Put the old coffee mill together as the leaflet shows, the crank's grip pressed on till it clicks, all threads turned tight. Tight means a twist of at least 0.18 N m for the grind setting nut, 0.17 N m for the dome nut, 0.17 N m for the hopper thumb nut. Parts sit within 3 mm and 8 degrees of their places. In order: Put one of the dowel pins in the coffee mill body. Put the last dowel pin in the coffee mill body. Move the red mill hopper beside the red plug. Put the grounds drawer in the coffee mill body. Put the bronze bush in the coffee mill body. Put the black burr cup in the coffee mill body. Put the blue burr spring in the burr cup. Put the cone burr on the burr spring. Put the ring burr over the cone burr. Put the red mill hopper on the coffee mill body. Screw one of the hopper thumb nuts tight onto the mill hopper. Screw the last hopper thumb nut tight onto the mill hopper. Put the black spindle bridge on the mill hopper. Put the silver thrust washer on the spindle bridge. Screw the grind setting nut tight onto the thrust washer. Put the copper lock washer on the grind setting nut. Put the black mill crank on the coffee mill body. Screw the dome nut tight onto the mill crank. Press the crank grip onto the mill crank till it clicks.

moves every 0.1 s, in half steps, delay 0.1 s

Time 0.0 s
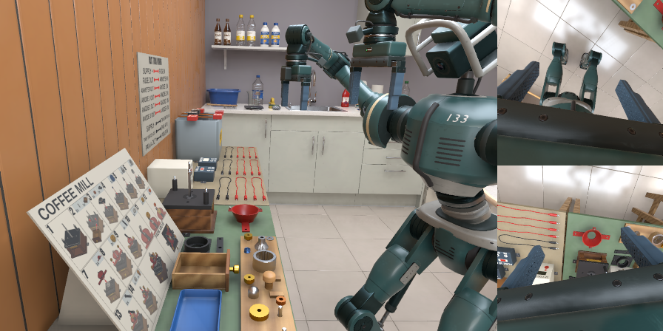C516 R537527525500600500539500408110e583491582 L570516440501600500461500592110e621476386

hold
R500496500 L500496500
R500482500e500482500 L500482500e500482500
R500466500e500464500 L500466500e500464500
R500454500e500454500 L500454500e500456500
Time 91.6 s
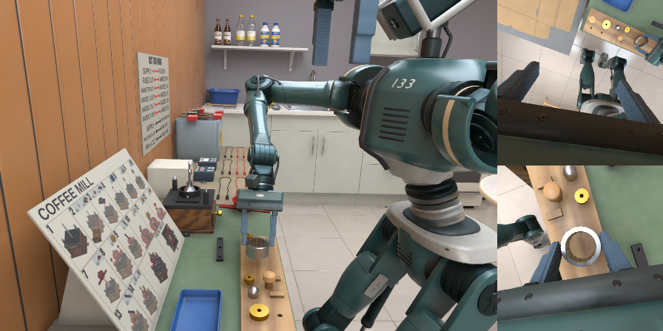C516 R506597434496589455400499507055e511511525 L529497363500600500484500599110e581474319

R431438557500514500500e530462552
R432440556500512500500e532470550
R431438557500514500500
R432436561500514500500
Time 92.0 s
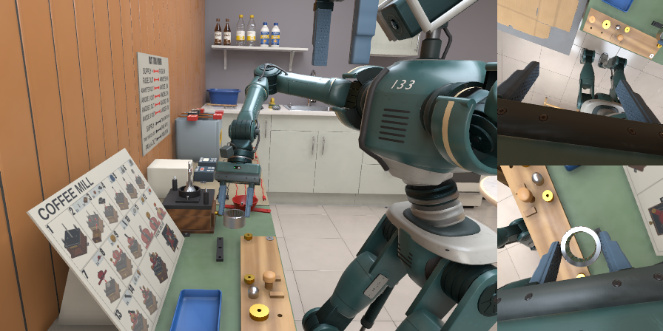C516 R489582448491589456402499519055e518504537 L529497363500600500484500599110e581474320

R435438564500514500500
R439438567500514500500
R443440567500514500500
R449440569501514502500
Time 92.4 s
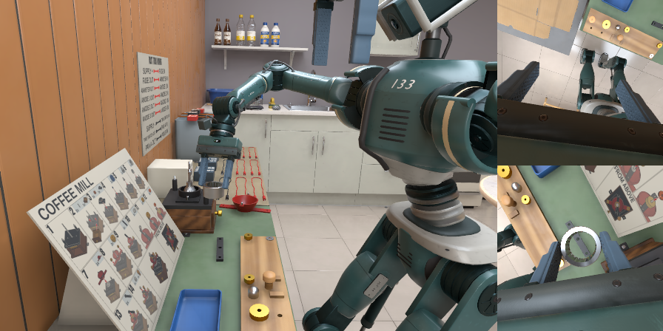C516 R477570461487589457404500528055e525502546 L529497363500600500484500599110e581474320

R451438575501514502500e533486532
R454442578500514500500e531486528
R457448579500514500500e527492523
R458460580500514500500e524498520
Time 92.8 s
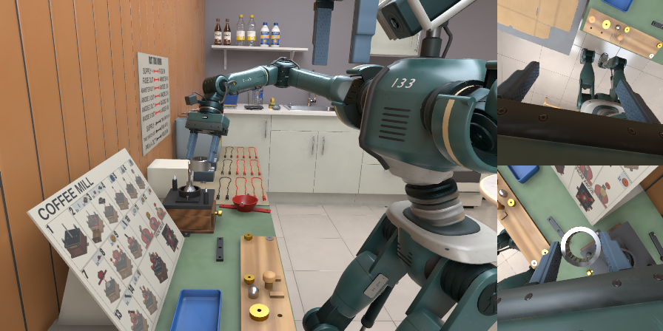C516 R465556480482589459408499539055e532500552 L529497363500600500484500599110e581474319

R458472580500512500500
R463498567500510500500
R472524553500510500500
R482552534
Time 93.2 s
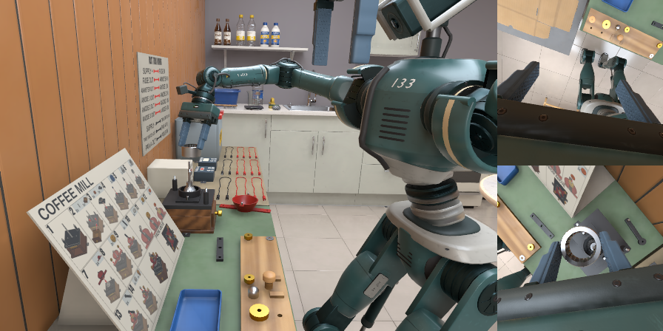C516 R458558494479589460411500546055e534502554 L529497363500600500484500599110e581474319

R491570519501504502500
R496580510
R500580504
R500564500e491516495
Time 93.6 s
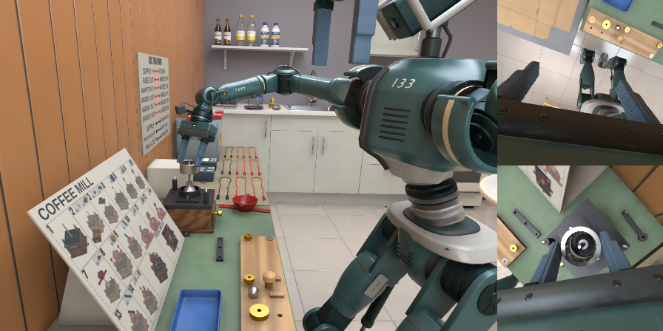C516 R457574496478589461412499547055e533507554 L529497363500600500484500599110e581474319

R502542499e491504493
R502520499e494504496
hold
hold
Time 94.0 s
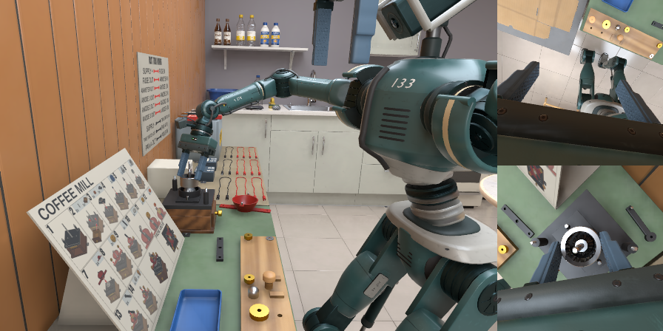C516 R457580496478589461412499547055e532509554 L529497363500600500484500599110e581474319

hold
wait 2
R500500500498500501500
R500502500493500503500
R501504502490500506500
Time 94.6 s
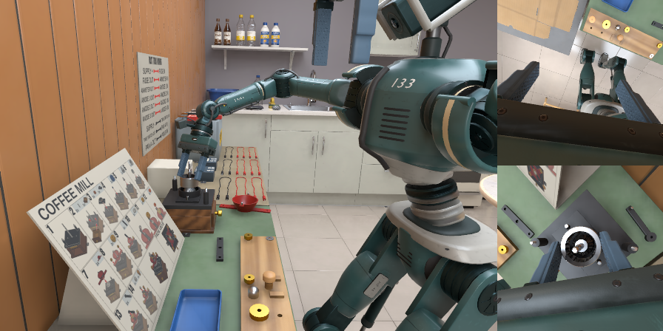C516 R457580495477588459412499547055e533509554 L529497363500600500484500599110e581474319

R503506503488500507500
R503506501491500504500
R500506500
hold
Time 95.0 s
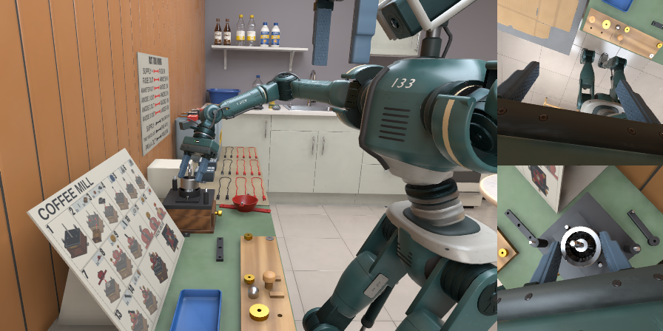C516 R457582496475585453412500547055e535511556 L529497363500600500484500599110e581474319

R501502502
hold
R503500501
R503500501502500499500
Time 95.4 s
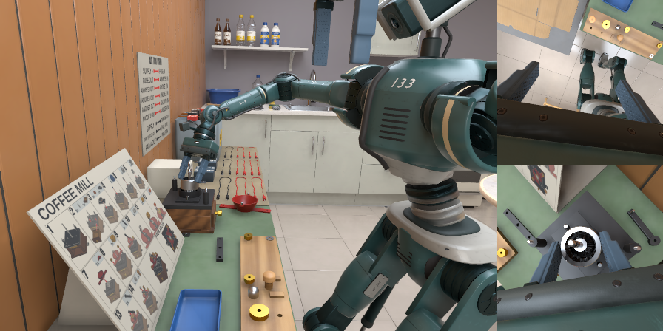C516 R458582496475585453412500547055e535512556 L529497363500600500484500599110e581474319

R500500500504500498500
R500502500506500498500
R499502498506500498500
R499504498506500498500
